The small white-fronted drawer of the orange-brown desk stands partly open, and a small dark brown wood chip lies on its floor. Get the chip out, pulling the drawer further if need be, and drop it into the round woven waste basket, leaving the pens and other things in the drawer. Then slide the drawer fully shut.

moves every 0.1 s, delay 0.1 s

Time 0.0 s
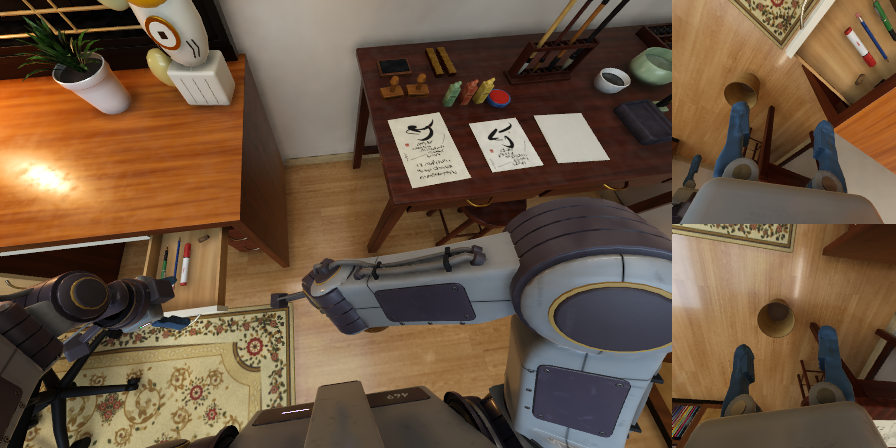C569 R493635259491600498452497588072e544540257 L424616254504600505449498586072e460525218

hold
B500502503
B499508512
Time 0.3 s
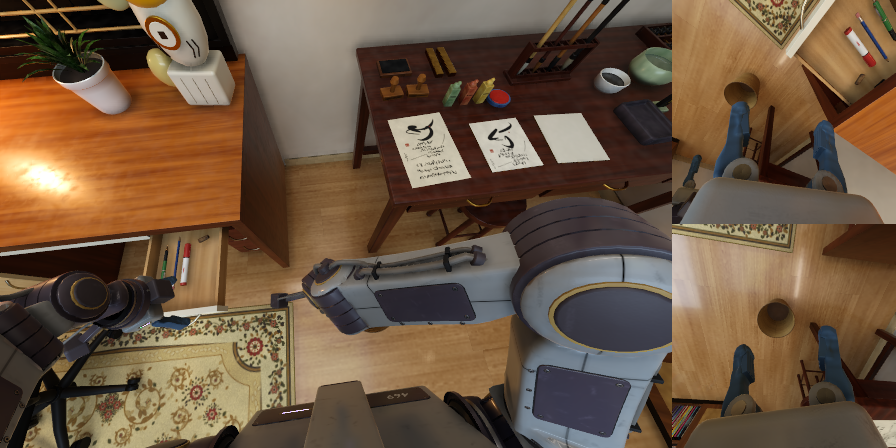C569 R493635259491600498452497588072e544540257 L425616254504600505449498586072e461525218

B497516524
B495524537
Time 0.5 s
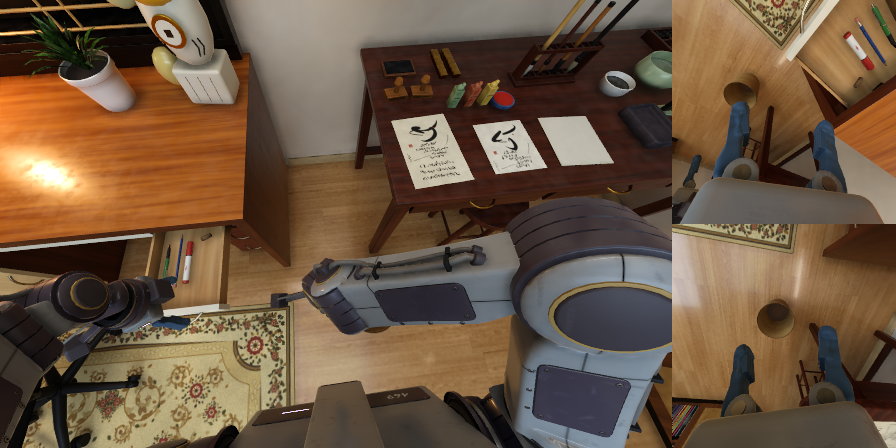C569 R494635259491600498452497588072e544540257 L425616254504600505449498586072e460525218

B494531548
B493537557
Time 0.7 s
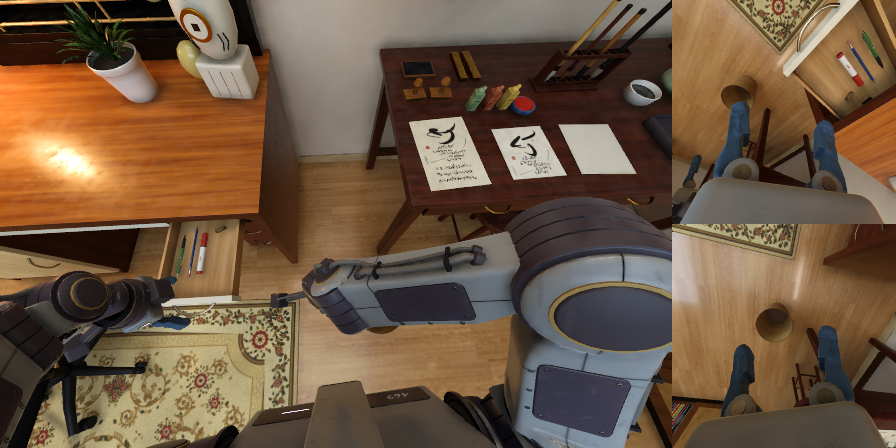C569 R493635259491600498452497588072e547540257 L424616254504600505449498586072e463525219

B492543565
B490547571
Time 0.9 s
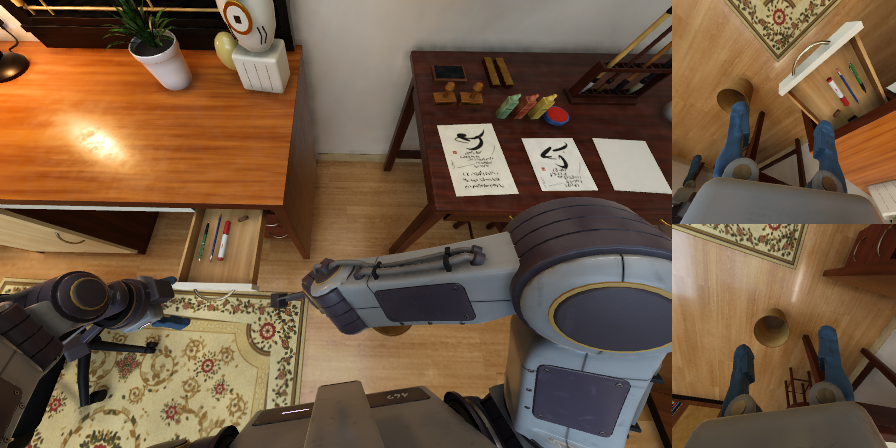C569 R493635259491600498452497588072e548540257 L424616254504600505449498586072e463525219

B489550576
B488551578
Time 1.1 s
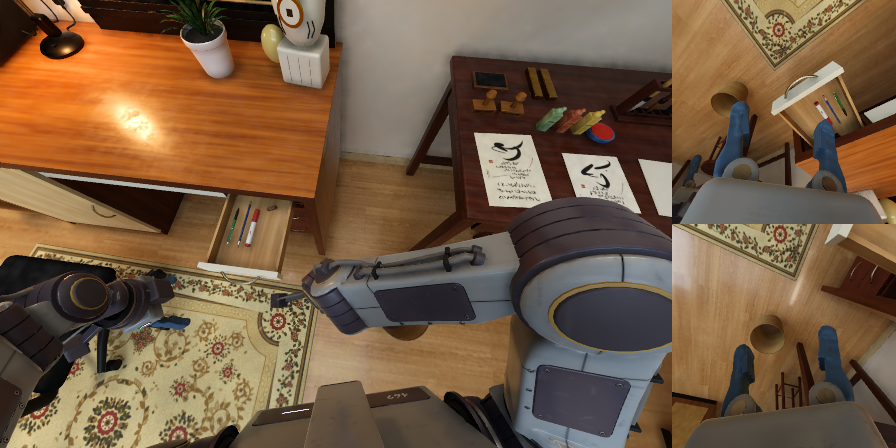C569 R493635259491600498452497588072e549540257 L424616254504600505449498586072e464525220

B488551579
B489550577
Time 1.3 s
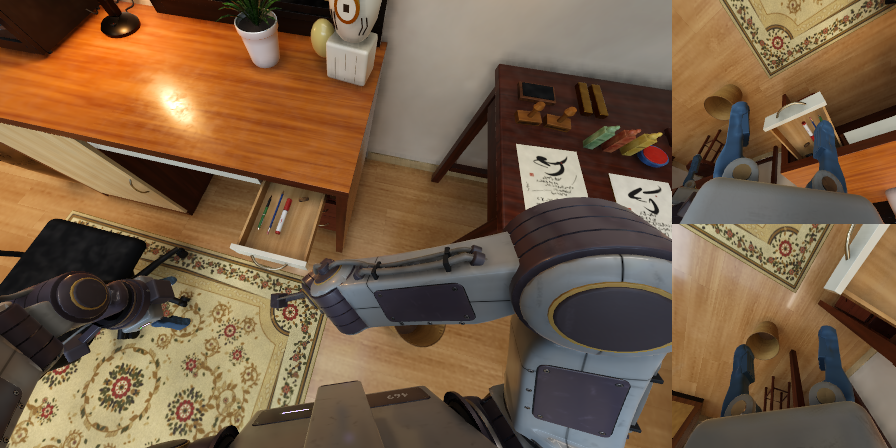C569 R493635259491600498452497588072e544540257 L424616254504600505449498586072e460525218

B490548574
B491545569
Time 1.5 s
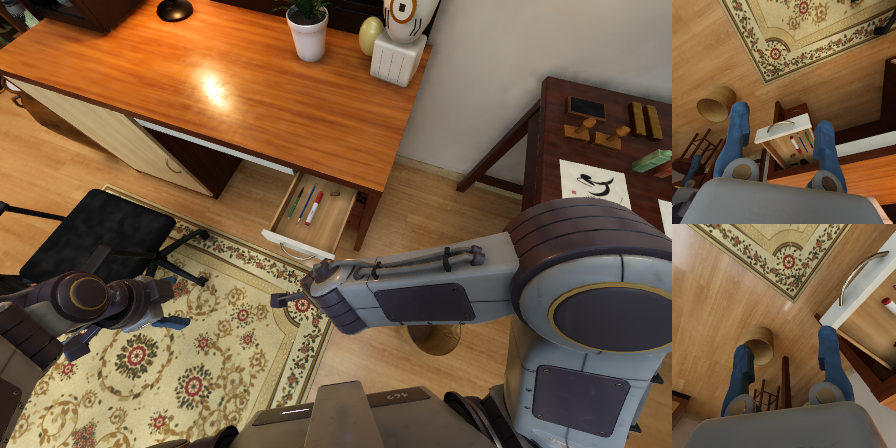C569 R493635259491600498452497588072e544540257 L424616254504600505449498586072e460525218

B492540562
B493534553
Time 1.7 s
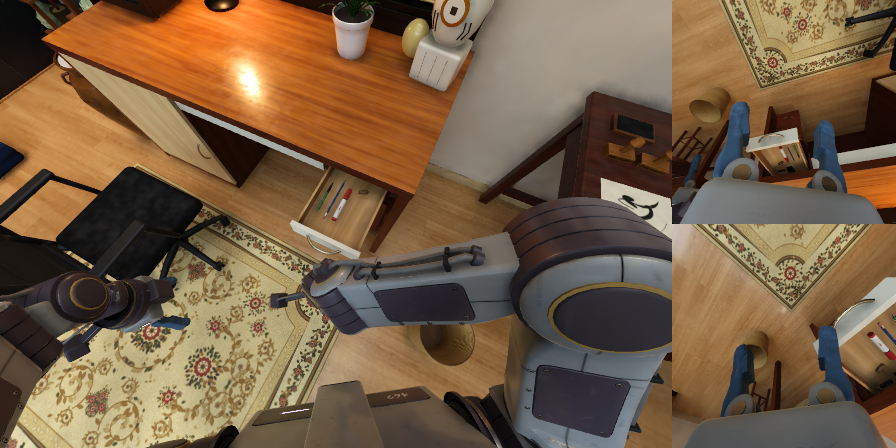C569 R493635259491600498452497588072e544540257 L424616254504600505449498586072e461525218

B494527542
B496520531
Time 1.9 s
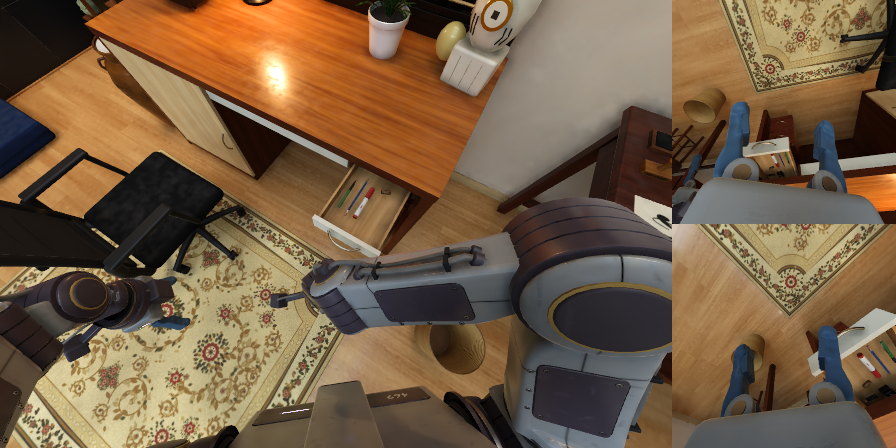C569 R493635259491600498452497588072e544540257 L424616254504600505449498586072e460525218

B498513519
hold
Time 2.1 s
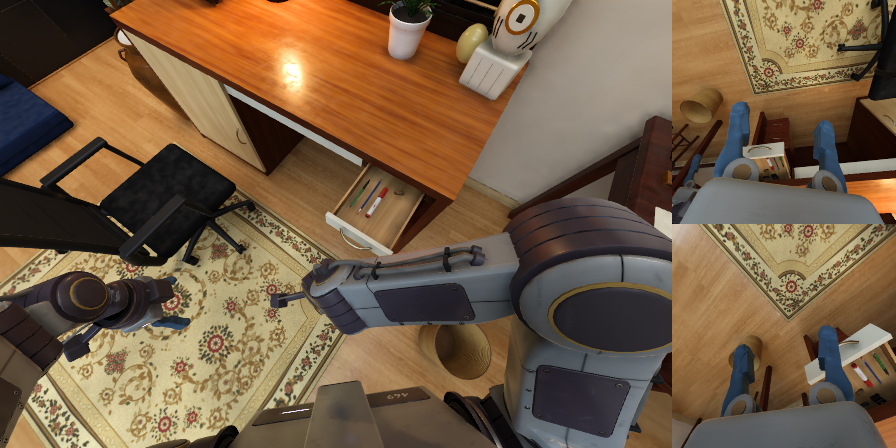C569 R493635259491600498452497588072e545540257 L424616254504600505449498586072e461525218

hold
hold
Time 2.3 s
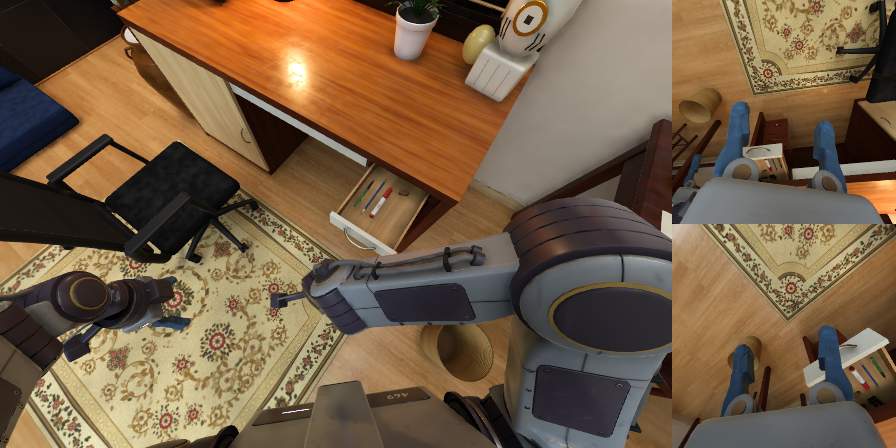C569 R493635259491600498452497588072e544540257 L424616254504600505449498586072e460525218

hold
hold
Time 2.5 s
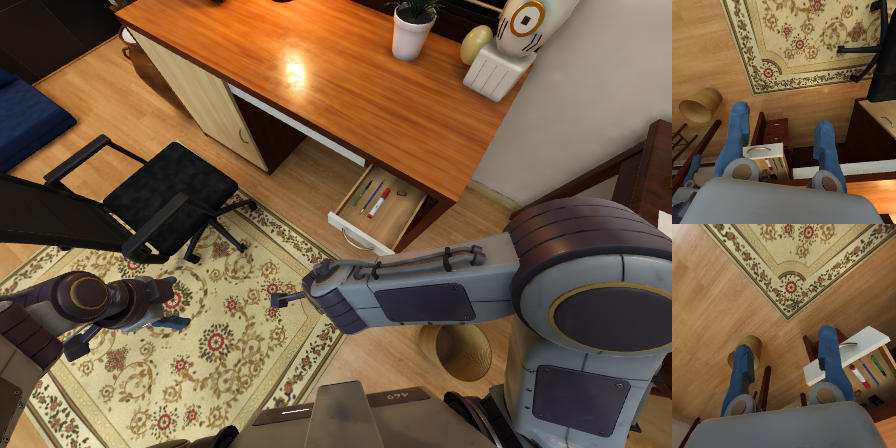C569 R493635259491600498452497588072e544540257 L424616254504600505449498586072e460525218

R504506508503508500460
R509512518505516500500
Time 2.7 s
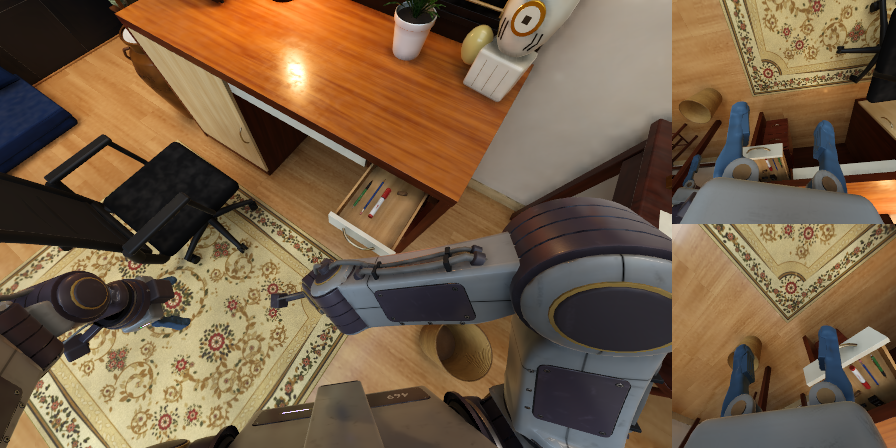C569 R493636259491600499454496589072e544540257 L424616254504600505449498586072e460525218

R514519528508525501500
R517523535510530501500
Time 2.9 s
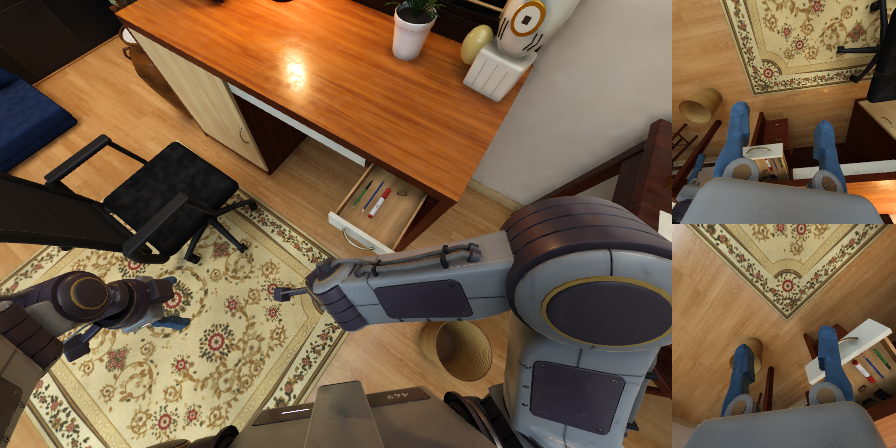C569 R495639263491599504465493594066e544542259 L424616254504600505449498586072e460525218

R520526539512534501500
R522527541513537501500
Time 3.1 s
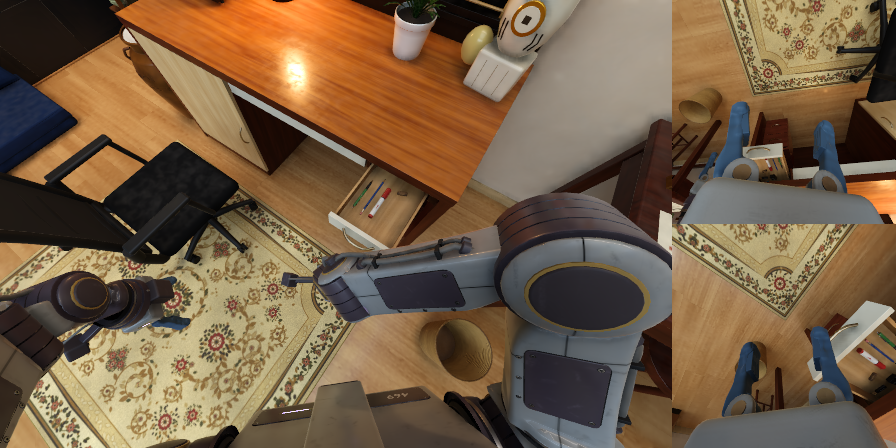C569 R498643270492599511483487598049e543544261 L424616254504600505449498586072e460525218

R522528543514538501500
R522528543515539501500
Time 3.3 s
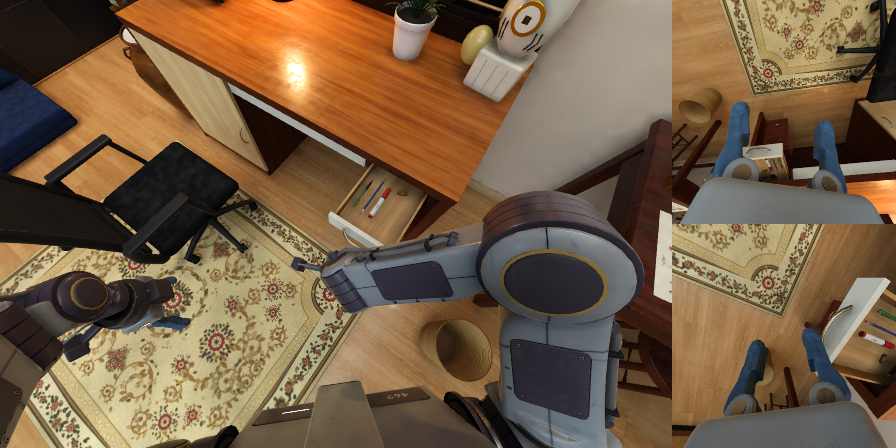C569 R502647277495598520505480598032e542547263 L424616254504600505449498586072e460525218

R522528541515539501500
R521527538514538501500
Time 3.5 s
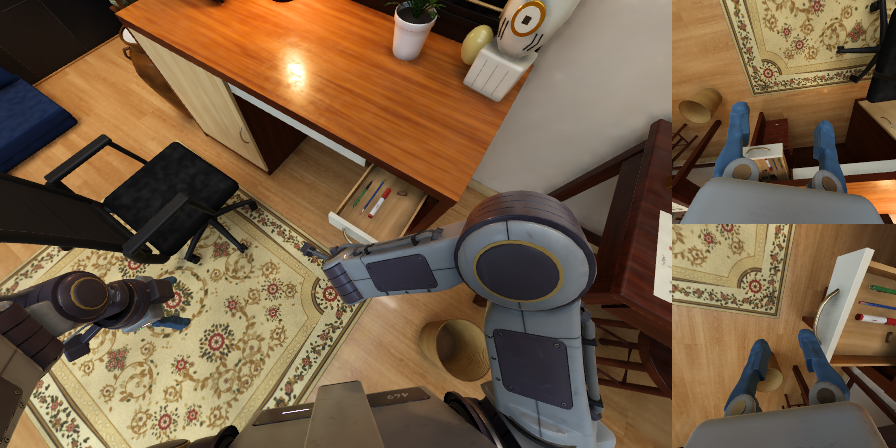C569 R505652284500596528526473593032e540551265 L424616254504600505449498586072e460525218

R519527534512532501500e492533516
R517529530509525501500e496536517
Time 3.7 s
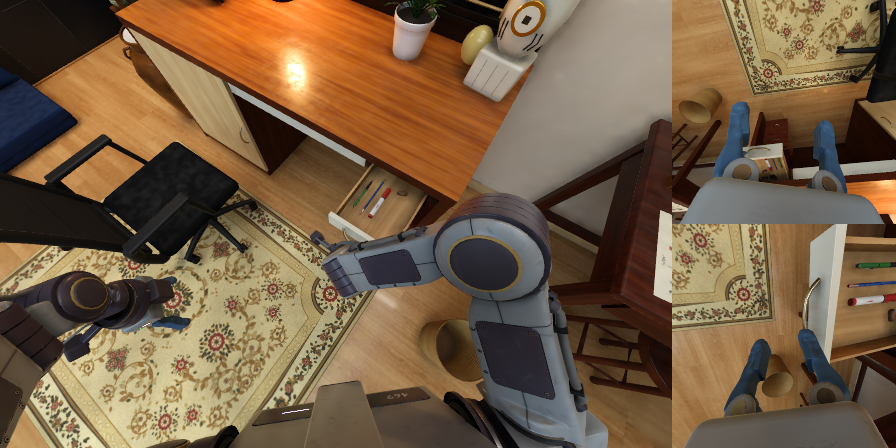C569 R509657290505594534544467583032e538556267 L424616254504600505449498586072e460525218

R516535526506516500500e499538517
R514541521
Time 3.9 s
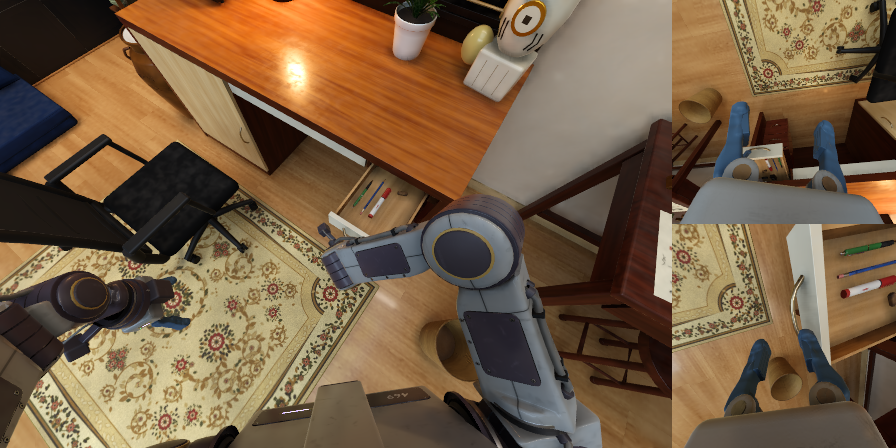C569 R511662294509592537553464577032e538562270 L424616254504600505449498586072e460525218

R511542516e501539514
R508539511e505539513
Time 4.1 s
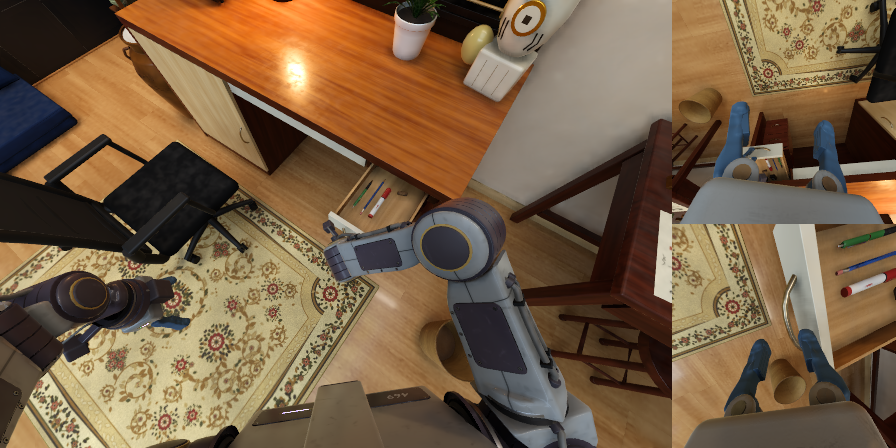C569 R513669297510592538555463575032e538568272 L424616254504600505449498586072e460525218

R506535507
R504531505
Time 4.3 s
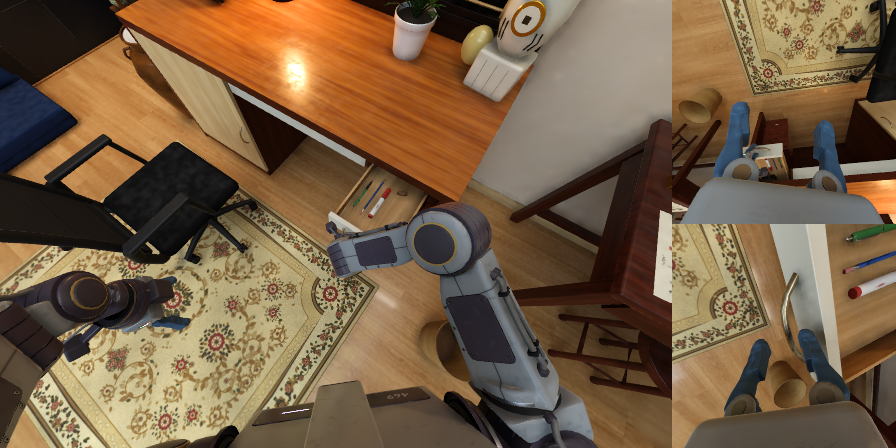C569 R514677299511592538555463575032e538575274 L424616254504600505449498586072e460525218

R502521503
hold
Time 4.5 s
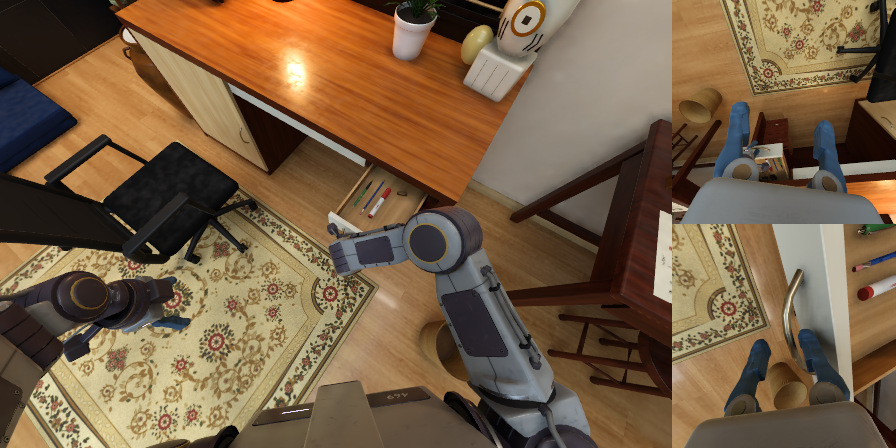C569 R515680300511592538555463575032e538579275 L424616254504600505449498586072e460525218

hold
hold
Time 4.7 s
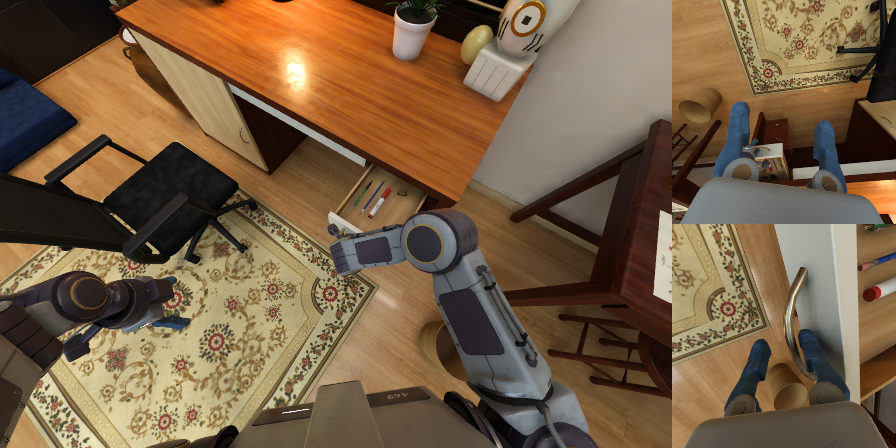C569 R515680300510592538555463575032e538579275 L424616254504600505449498586072e460525218

hold
R493501489
R485501479e490506497
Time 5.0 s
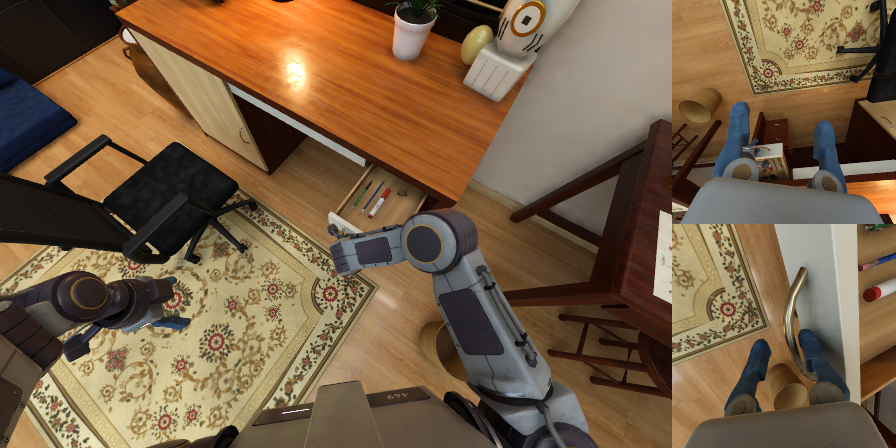C569 R515680300510592538555463574032e538579275 L424616254504600505449498586072e460525218

R477501467e489512497
R473501462e489517497
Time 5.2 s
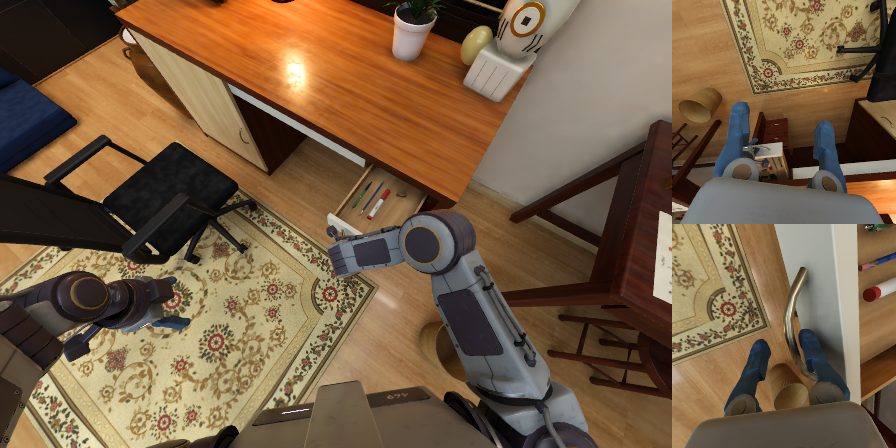C569 R512680295511592538555462574033e536581274 L424616254504600505449498586072e460525217

R474501463e489521498
R477502469e490520498
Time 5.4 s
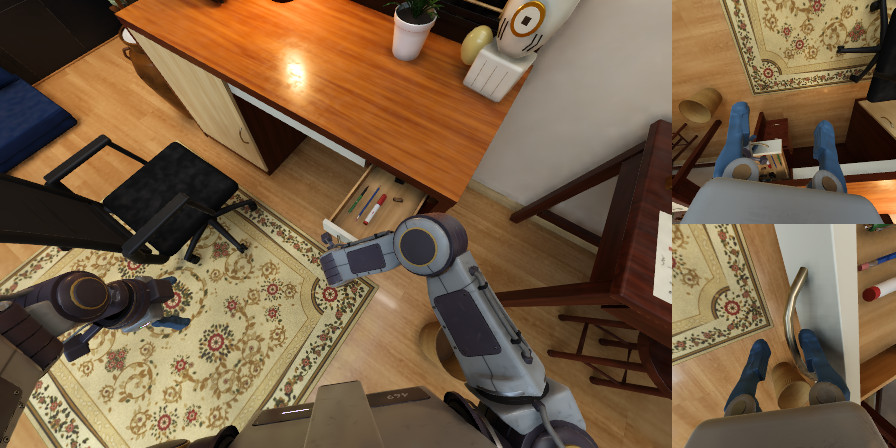C569 R509680290511592538555462574033e535583274 L424616254504600505449498586072e460525217

R484502478e494515499
hold
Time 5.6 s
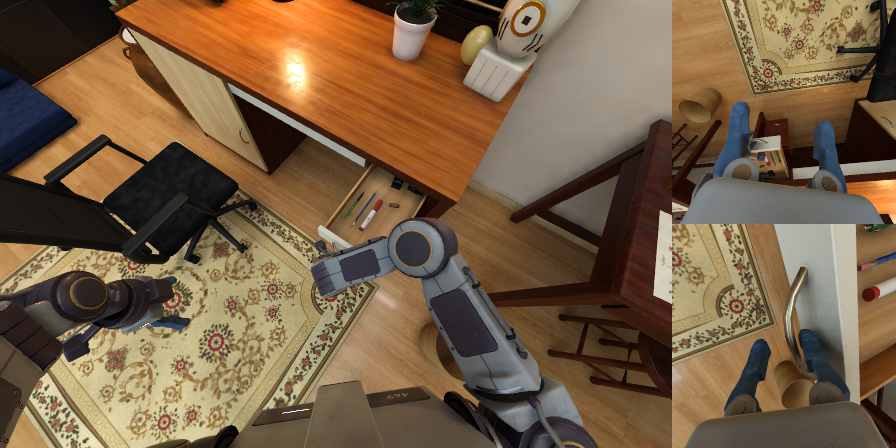C569 R505680286511592539555462574033e533586273 L424616254504600505449498586072e460525218

hold
hold
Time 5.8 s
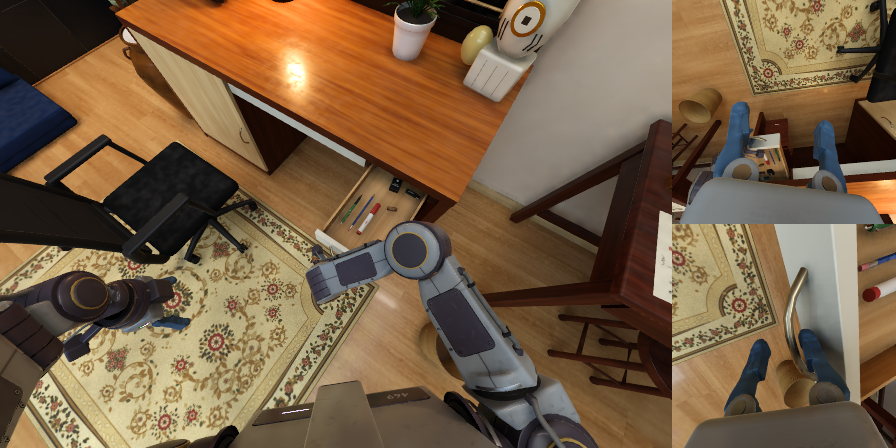C569 R504680284511592538555462574033e533587273 L424616254504600505449498586072e460525218

hold
hold
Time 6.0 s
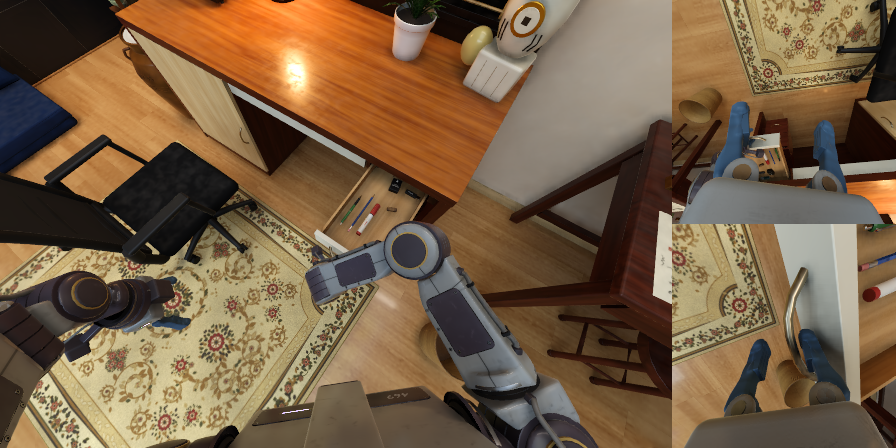C569 R504681284511592538555462574033e533587273 L424616254504600505449498586072e460525218

R498487498
R498473498
R499457500499498501500
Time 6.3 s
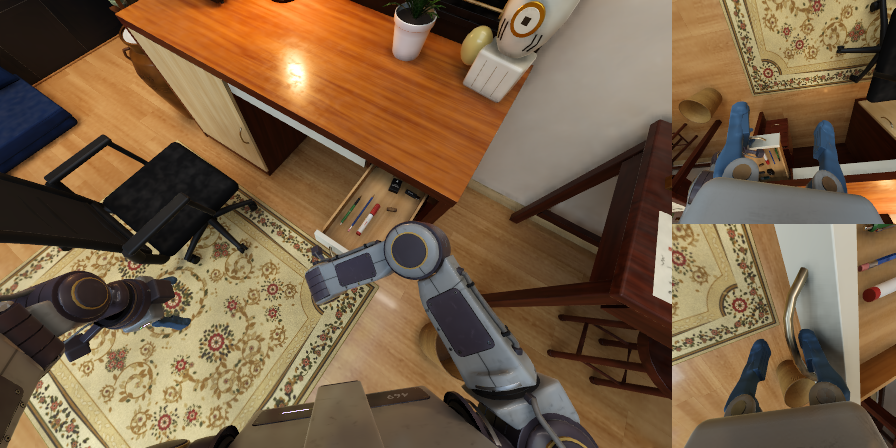C569 R504679284510592538555463575032e534585274 L424616254504600505449498586072e460525218

R503451504499496501500
R511452512497492503500
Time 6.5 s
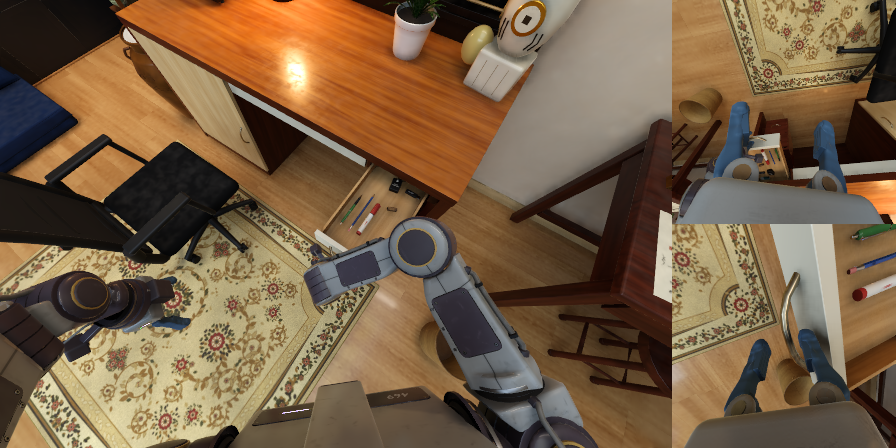C569 R504669284509592538554464576032e536579274 L424616254504600505449498586072e460525218

R522459521495488504500
R534473532494486504500
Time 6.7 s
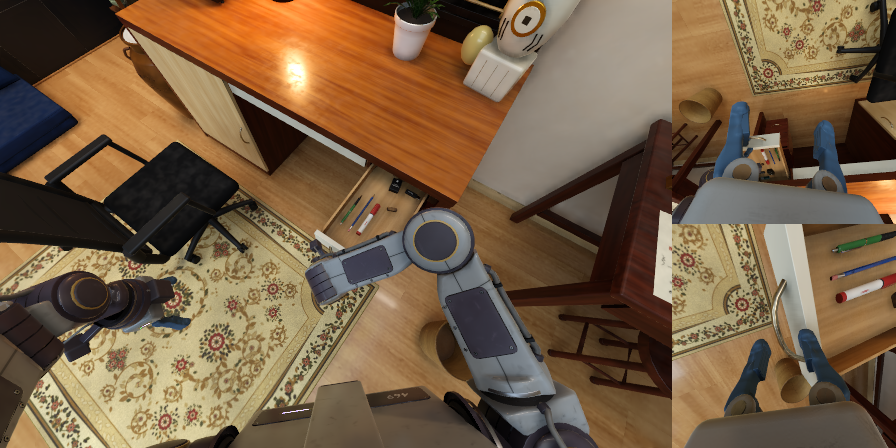C569 R505664285506593537552466578032e544572276 L424616254504600505449498586072e460525218

R544486541494485505500
R549496545494485505500
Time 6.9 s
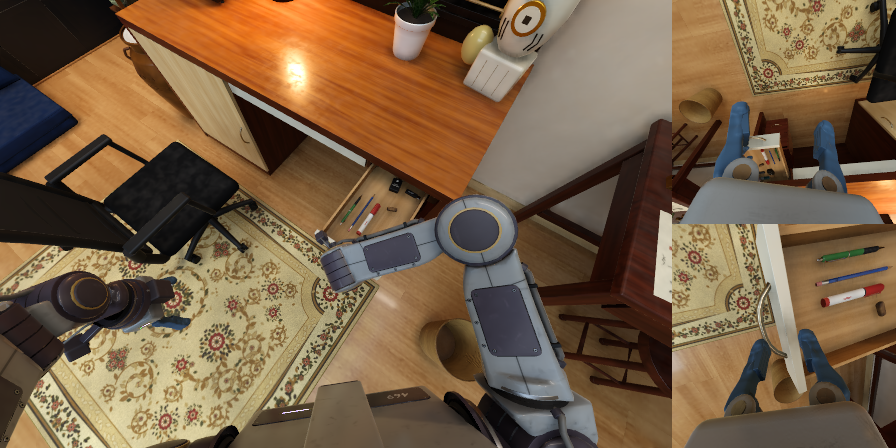C569 R513659293500594533544471585032e555569277 L424616254504600505449498586072e460525218

R552501546494485506500
R552502547494485505500
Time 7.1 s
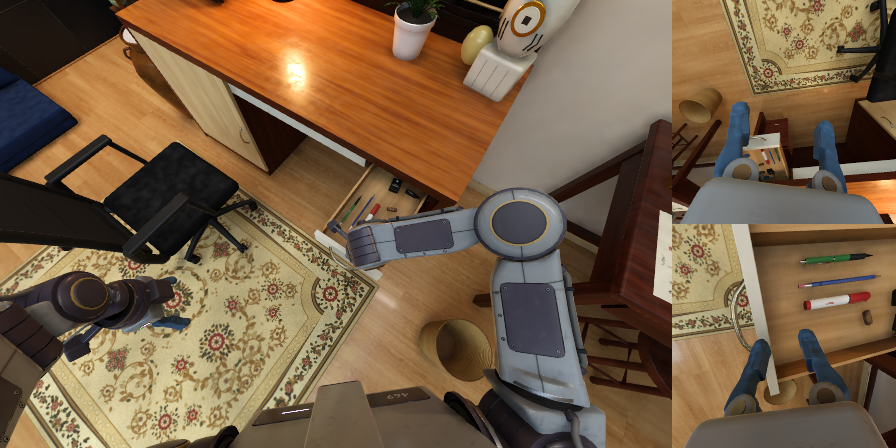C569 R519659299495595530539474588032e568569276 L424616254504600505449498586072e460525218

R553503547495485505500
R552503547495485505500
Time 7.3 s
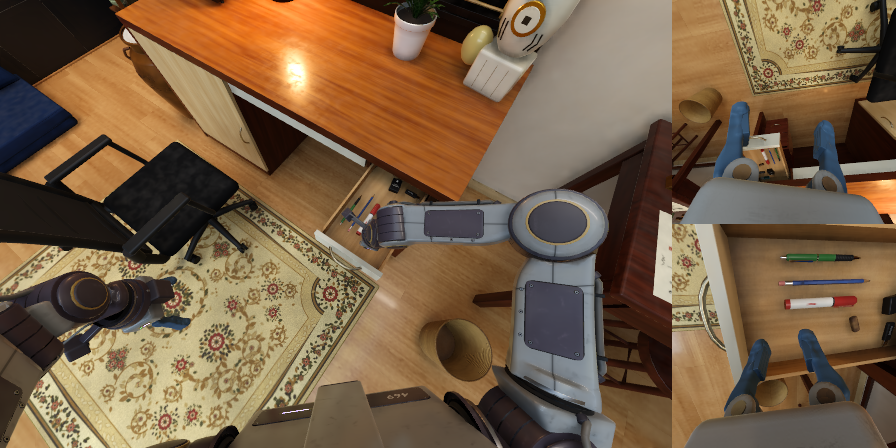C569 R530659308489596525530479593032e577570275 L424616254504600505449498586072e460525218

R551502546495486506500
R548502542495487505500
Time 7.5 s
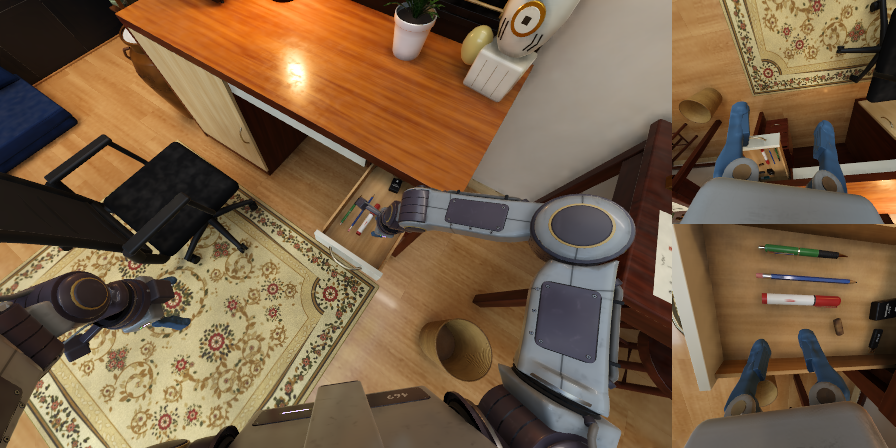C569 R536660314486597522525482595032e582571274 L424616254504600505449498586072e460525218

R543502537496488504500
R535502530497490503500
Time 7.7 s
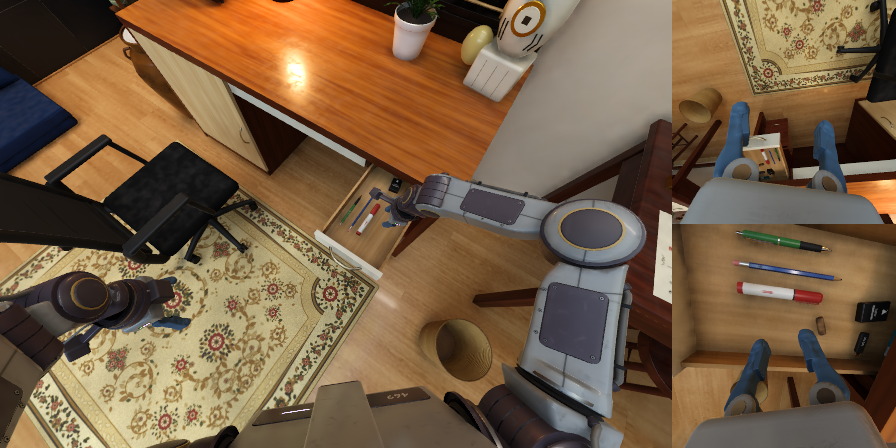C569 R544660321481597517518486597032e584573273 L424616254504600505449498586072e460525218

R527501524498492503500
R518500517498495502500
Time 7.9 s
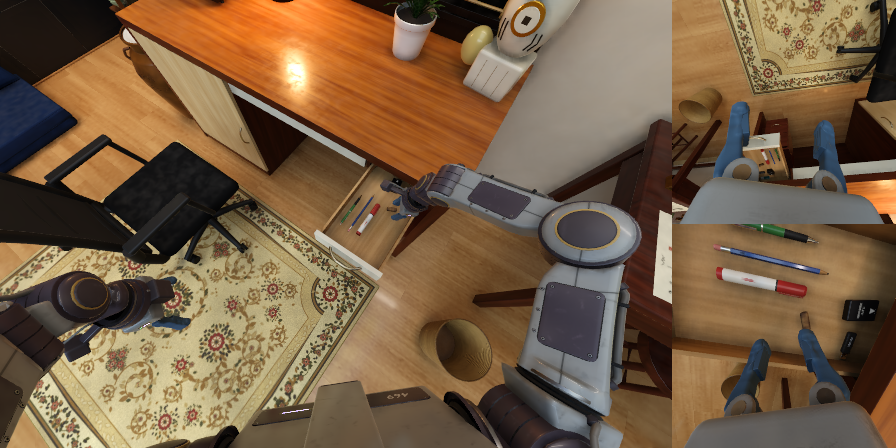C569 R550660326478597514513488598032e584574274 L424616254504600505449498586072e460525218

R511500510499497501500
R505500506
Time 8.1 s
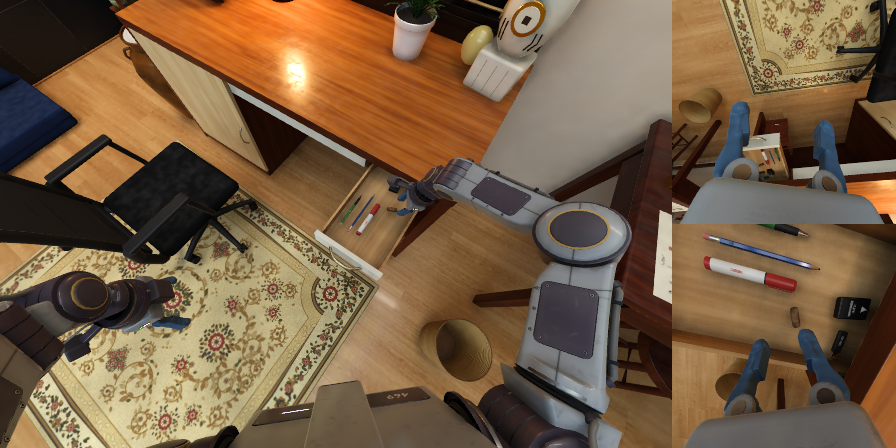C569 R553660329477596512510490599032e583575274 L424616254504600505449498586072e460525218

hold
hold
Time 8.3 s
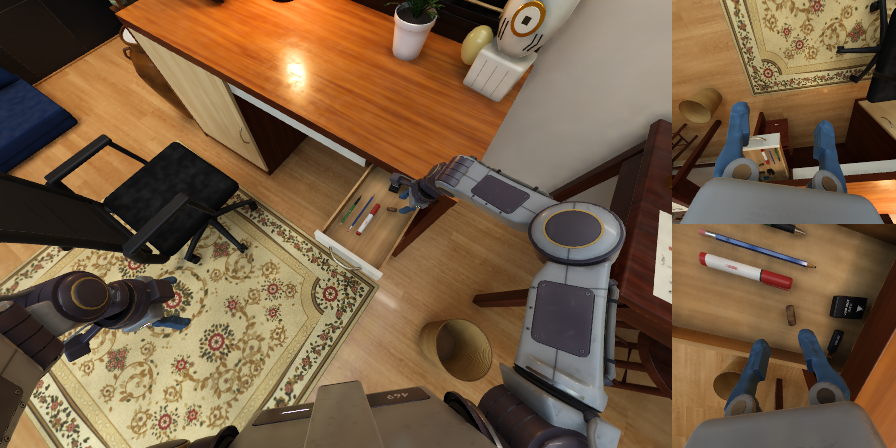C569 R553661330476596512509490599032e583575274 L424616254504600505449498586072e460525218

hold
R497513504500504500500
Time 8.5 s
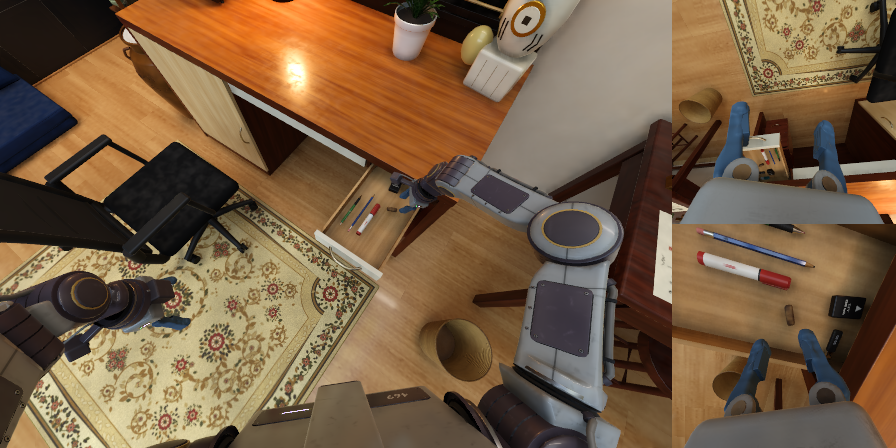C569 R553661330477596512509490599032e583575274 L424616254504600505449498586072e460525218

R495526509500507500500
R493536512500509500500
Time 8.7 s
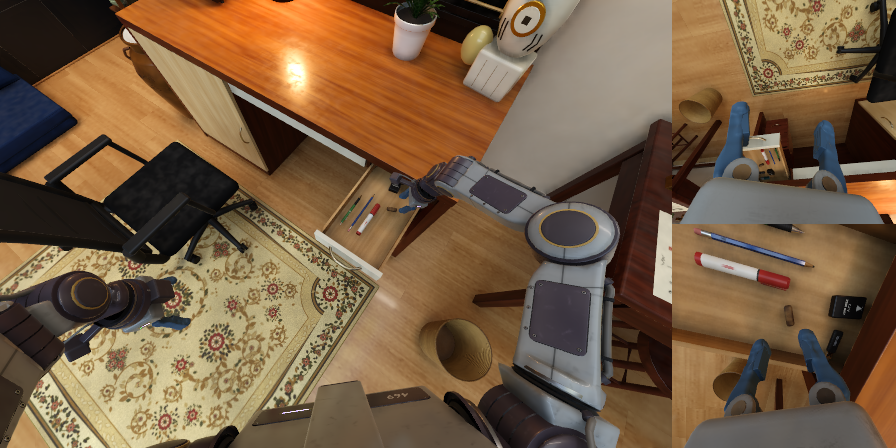C569 R553664331477596513512490599032e581578275 L424616254504600505449498586072e460525218

R492538512500508500500
R492536510
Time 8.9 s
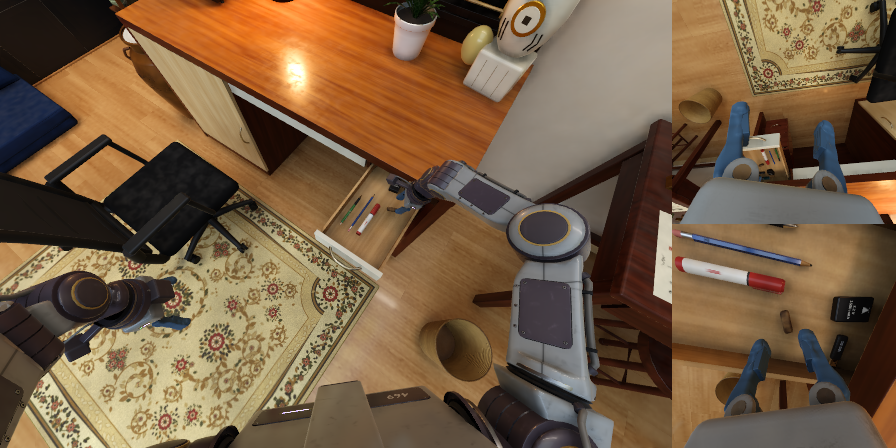C569 R552670333477597513517490598032e578583277 L424616254504600505449498586072e460525218

R493532507
R494526505
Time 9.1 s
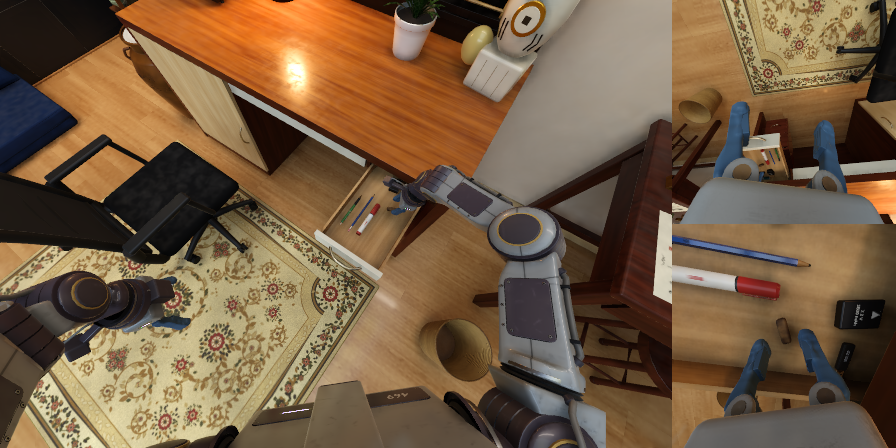C569 R550676335478597514519491598032e575588278 L424616254504600505449498586072e460525218

R496519503
R498511502
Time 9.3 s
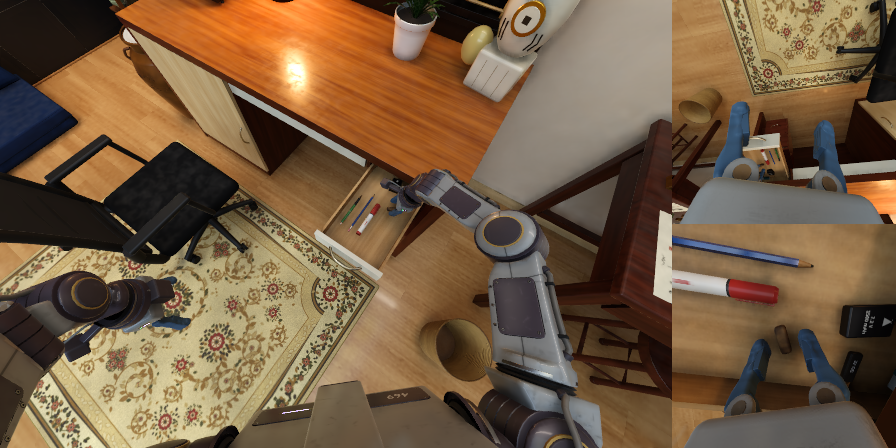C569 R549680335478597514519490598032e573592278 L424616254504600505449498586072e460525218

R499505501
hold
